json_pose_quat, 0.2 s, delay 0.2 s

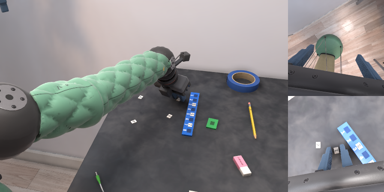R 833 -484 776, 49 10 -86, 29 -96 5, 22. L 443 -35 1064, 0 0 -100, 0 -100 0, 110. Camera 254 -1096 1390, 47 66 -59, 81 -59 -2
{"right": {"position": [0.833, -0.484, 0.776], "rotation": [0.014, -0.954, -0.146, -0.260], "gripper": 0.022}, "left": {"position": [0.443, -0.035, 1.064], "rotation": [0.001, -1.000, -0.001, 0.002], "gripper": 0.110}}

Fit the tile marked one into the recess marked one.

{"right": {"position": [0.833, -0.483, 0.775], "gripper": 0.000}}
